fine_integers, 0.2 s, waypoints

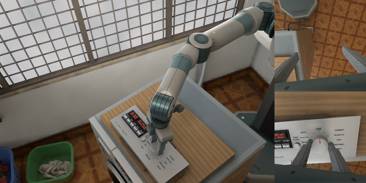R 842 -150 93, 10 -3 -100, 31 95 0, 48. L 510 262 267, 0 0 -100, 0 100 0, 128. Camera 1179 242 1049, -37 -53 -76, -76 64 -8
84225,-15036,9322,4736,30054,-204,4787,50970,26216,26739,23,-31396,6,12800

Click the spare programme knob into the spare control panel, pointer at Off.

84523,-15196,9243,4322,30080,-238,3819,50943,26170,26759,21,-31405,-3,12800
